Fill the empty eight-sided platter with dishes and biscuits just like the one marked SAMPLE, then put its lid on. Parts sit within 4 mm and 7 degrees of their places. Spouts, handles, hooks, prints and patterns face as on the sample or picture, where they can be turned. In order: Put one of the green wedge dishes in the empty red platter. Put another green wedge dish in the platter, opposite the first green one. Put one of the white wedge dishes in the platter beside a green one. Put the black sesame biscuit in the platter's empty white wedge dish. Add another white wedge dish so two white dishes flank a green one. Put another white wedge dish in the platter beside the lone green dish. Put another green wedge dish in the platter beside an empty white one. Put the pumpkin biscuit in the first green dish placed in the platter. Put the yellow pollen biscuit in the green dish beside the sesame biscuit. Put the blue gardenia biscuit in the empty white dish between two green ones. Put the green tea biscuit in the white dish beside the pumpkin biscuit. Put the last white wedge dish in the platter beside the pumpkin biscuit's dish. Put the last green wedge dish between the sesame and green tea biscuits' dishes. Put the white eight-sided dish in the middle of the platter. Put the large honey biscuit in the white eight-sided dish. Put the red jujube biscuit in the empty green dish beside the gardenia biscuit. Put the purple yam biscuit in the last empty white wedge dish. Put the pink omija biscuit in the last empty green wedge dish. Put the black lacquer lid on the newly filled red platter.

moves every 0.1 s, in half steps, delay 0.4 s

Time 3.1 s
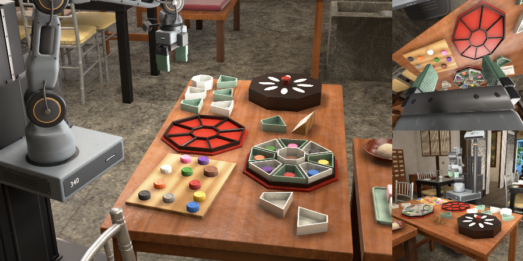C526 R475650665500600501548500588094e396588637

hold
R500494500
R500482502
R502480516500508500500
R504486538500518500500
R511508567500530500500
R516536597500544500500
R520558616500552500500
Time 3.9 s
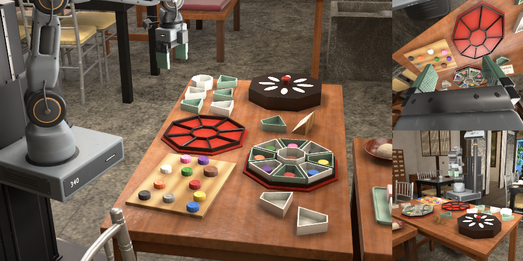C526 R476648666500600501549500587094e396588637

R520568625502556498500
R520572627502558498500
R520572627502558500500
R520574627502558500500
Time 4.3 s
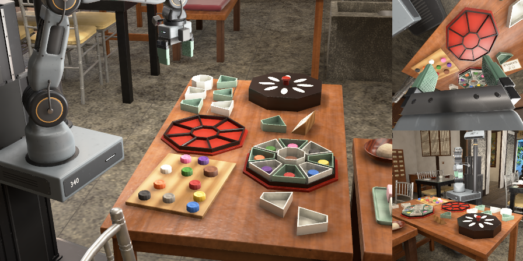C526 R478652683499600500570500572094e402590641

R519576631502558498500
R520574625502556498500
R519572621502556500500
R517574603502548500500
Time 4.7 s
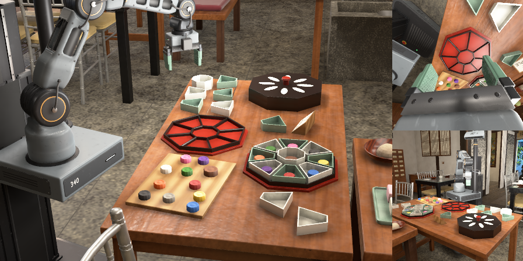C526 R482667710499600500594500535094e415598656

R513576575502534500500
R508572543502520500500
R504570520
R503558505502502498500
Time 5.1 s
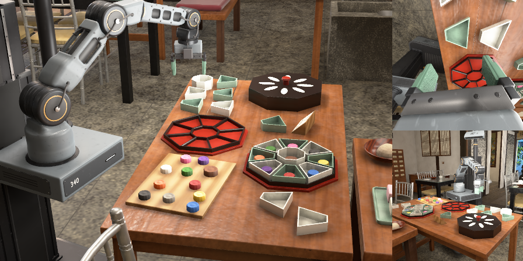C526 R486683737500600500600500494094e427615675

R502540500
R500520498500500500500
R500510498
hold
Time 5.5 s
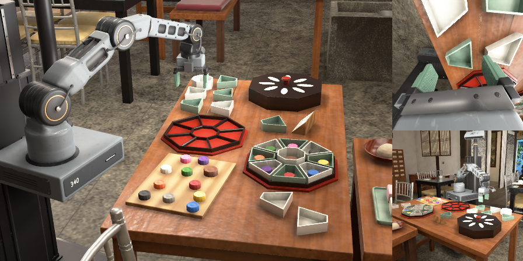C526 R487699745500600500598500481094e431629684

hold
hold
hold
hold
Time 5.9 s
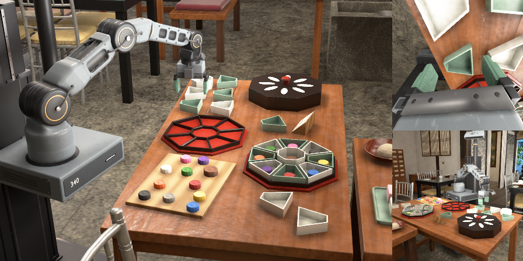C526 R487703745500600500598500481094e432631684

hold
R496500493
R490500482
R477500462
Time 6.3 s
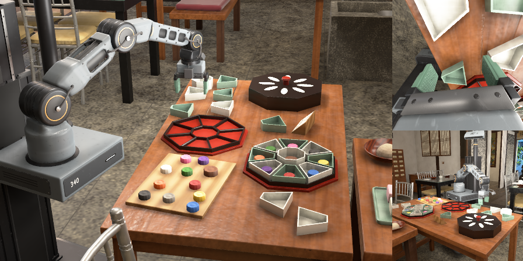C526 R487703745500600500598500481094e432631684

R468502448
R464510442
R465518446
R477526462
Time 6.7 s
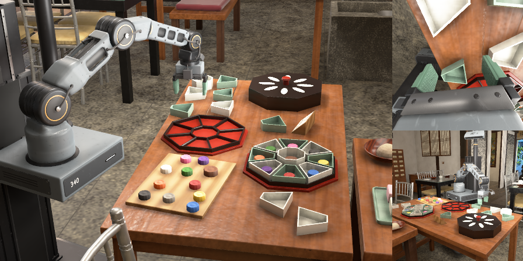C526 R485703742500600500598500481094e431629683

R487534478500500500500
R496534493
R498530498500500500474
R500518500
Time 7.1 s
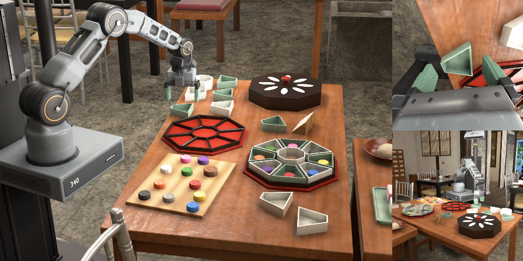C526 R478706731500600500598500481094e427617677

R500508500
hold
R500502500
hold
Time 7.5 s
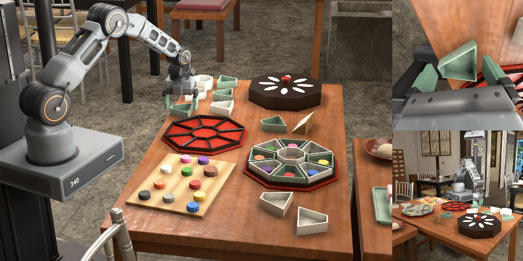C526 R477713729500600500598500481094e427617677

hold
R500500500500500500493
R500500500500500500504
hold
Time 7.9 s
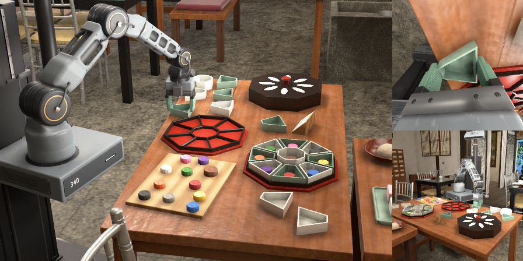C526 R477713729500600500598500481073e428618677

hold
R500492500
R500478500500498500500
R501454496500490500500
R499436488500478500500
R499442478500456500500
R501460467498434500500
R499482461498422500500
R499494459498416502500
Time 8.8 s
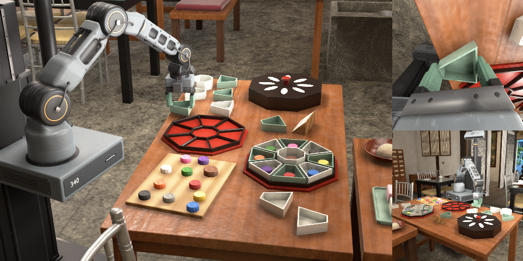C526 R477709729500600500599500484073e426616676

R501498457500412502500
R501500459500414500500
R499500459500412500500
R499500457498412500500
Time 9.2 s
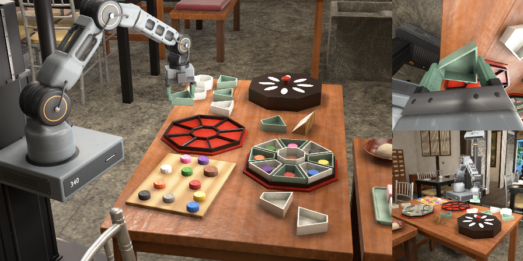C526 R477700722500600500596500528073e424609670

R501500457498412500500
R501498457498410500500
R501498459500412500500
R501500457500412500500
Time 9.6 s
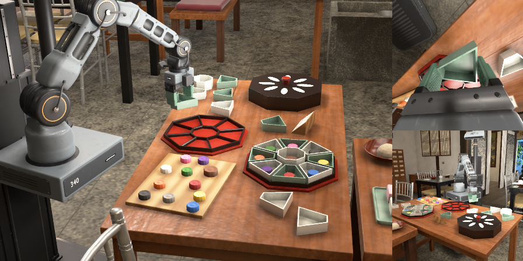C526 R477700713500600501559500581073e423606665

R499500457500410500500
R499500459498412500500
R501498459498412500500
R501500457498412500500
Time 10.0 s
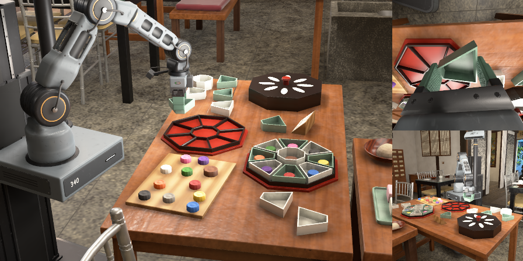C526 R478699704500600500497500600073e421603661

R499500459500416500500
R500500463500422500500
R500506473500442500500
R500512482500462500500
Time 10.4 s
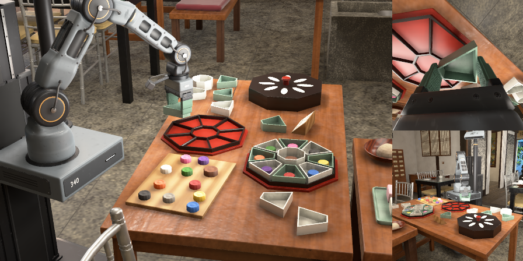C526 R478700695500600500436500577073e420600656

R500512492498482500500
R500508498
R500504500500500500500
R500500500
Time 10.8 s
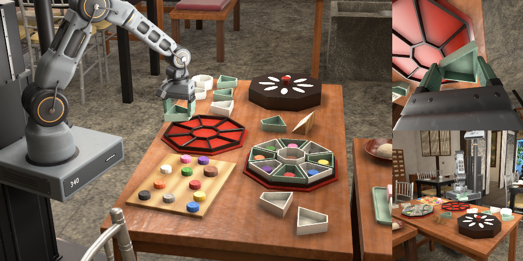C526 R478700687500600500405500531073e419599653

hold
hold
hold
R500502498
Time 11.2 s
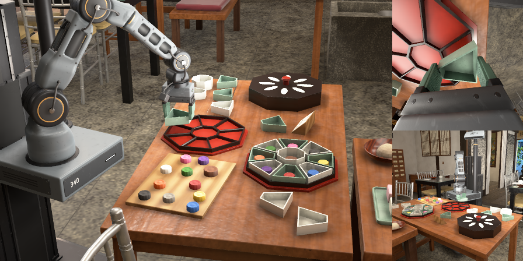C526 R478702686500600500403500523073e420599653

R499508494
R499520496
R500528498
R500534500
R500534500502500500510
R500524500
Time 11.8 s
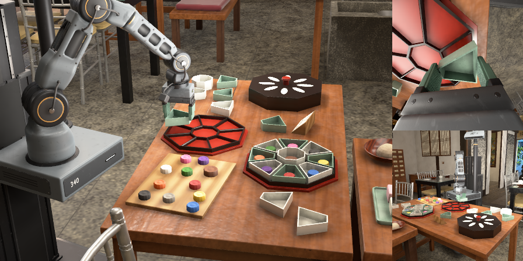C526 R478703686500600500403500524073e420599653

R500510498
hold
R500502500
hold
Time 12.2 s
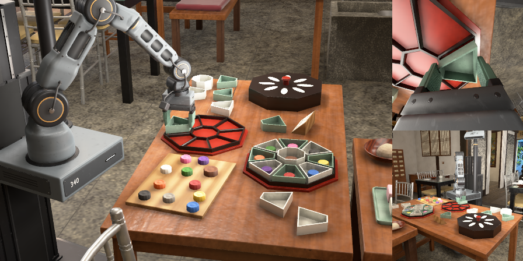C526 R478710685500600500403500524073e424602655

hold
hold
hold
R500486500
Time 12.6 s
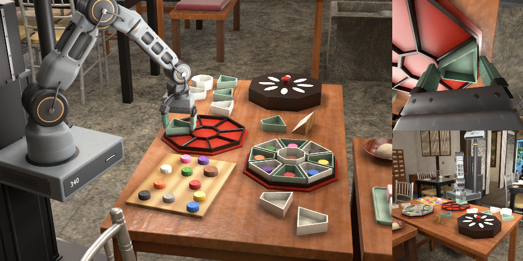C526 R478711685500600500403500524083e425602655

R500474500
R500466500
R500464500
R500476500
hold
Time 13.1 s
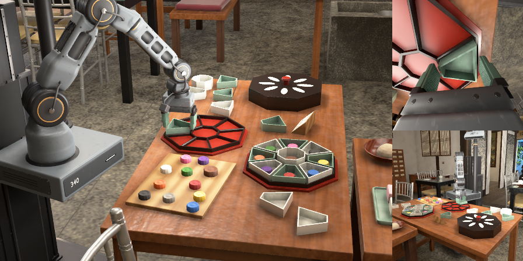C526 R478710685500600500403500524083e424602655

hold
R500500500
R500494500e500494500
R500482500e500482500
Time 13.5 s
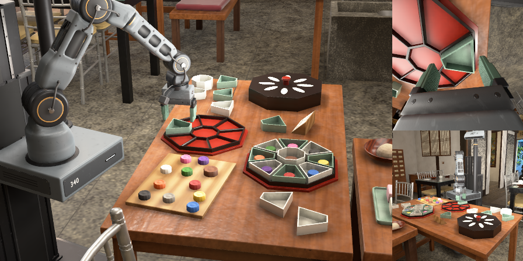C526 R478704685500600501403500524083e421599653

R500470500e500470500
R500458500e500462500
R500450500e496456499
R500450498e498456498
R500458498e500458500
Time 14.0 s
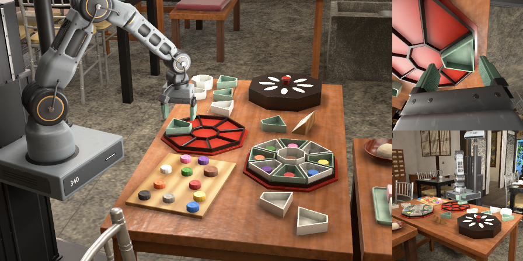C526 R478702685500600501403500524083e421598653

R500458500e500458500
R500456500e500458500
R500456500e500458500
R500458500e500458500
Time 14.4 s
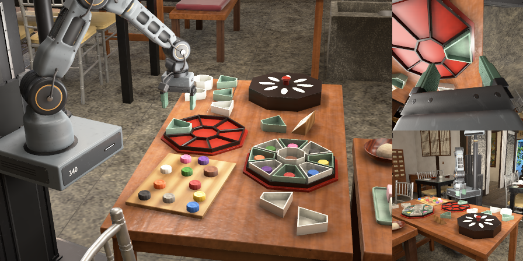C526 R478692685500600501403500524083e420589652

R500460500e500460502
R500460500e500460502
R500462500e502460502
R500460500e500460500
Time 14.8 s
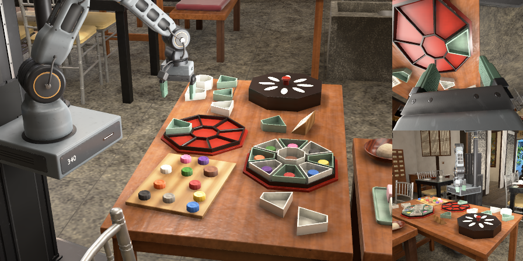C526 R478682685500600501403500524083e420579652

R500460500e500460500
R500460500e500460500
R500464500e502460502
R500472500e507464505
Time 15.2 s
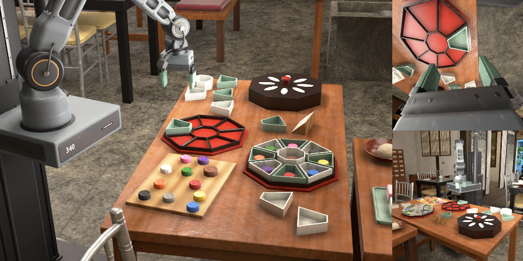C526 R478674685500600501403500524083e420570652

R500484498e505476503
hold
hold
hold
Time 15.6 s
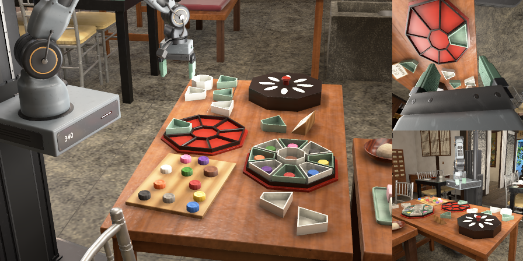C526 R478665685500600501403500524083e420562653

hold
hold
B499500503
B494500512
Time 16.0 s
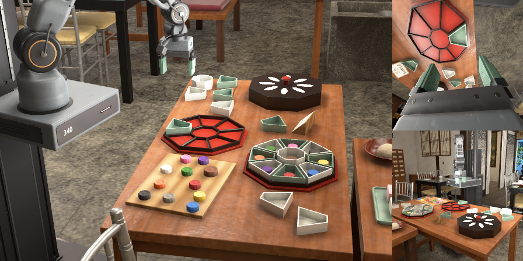C526 R478663685500600501403500524083e421559653

B488500527
R497498503 B481499542
R497498505 B475499555
B471498564
B468498569
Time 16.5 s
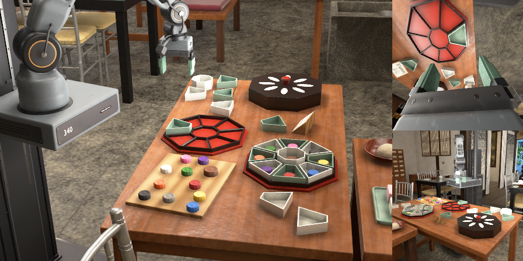C526 R477663687500600501403500523083e420559654

B467498572
B467498572
R500500498500498500500 B468498570
B470498563
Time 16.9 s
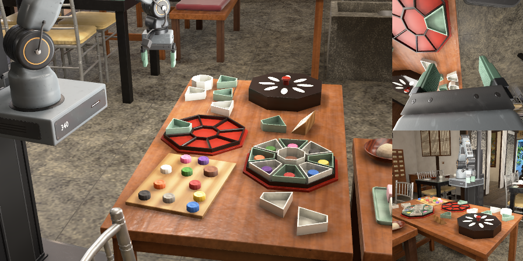C526 R459663707500600501400500507083e408559666

R500500500500500500500 B475498553
R502500500 B480499542
B487499527
R503500497 B494500512
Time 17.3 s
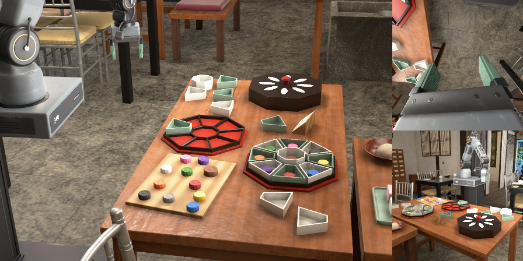C526 R428663730500600500401500485083e388559679

R505500497 B502500503
B511500500
B521500501
B531500502
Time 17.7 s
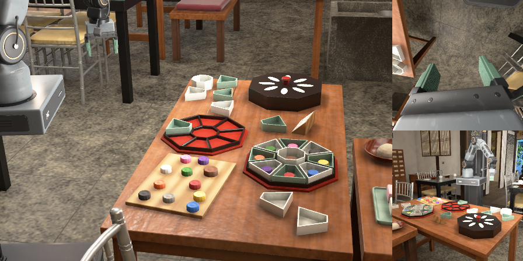C526 R408663741500600500404500472083e375559684

B540500502
B549500503
B555500503
B560500503
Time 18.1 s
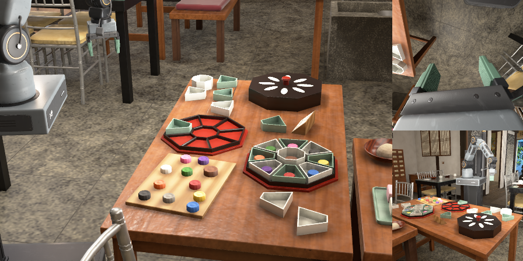C526 R412663741500600500404500472083e379559684

B564500503
B567500503
B569500502
B568500502
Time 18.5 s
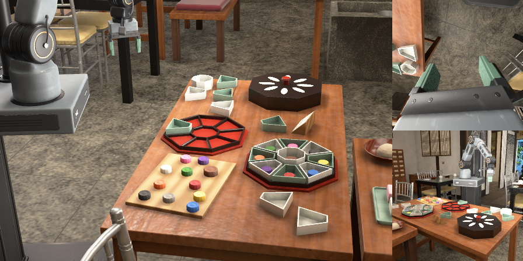C526 R432663742500600500404500471083e399559685

B566500502
B561500502
B556500502
B551500502
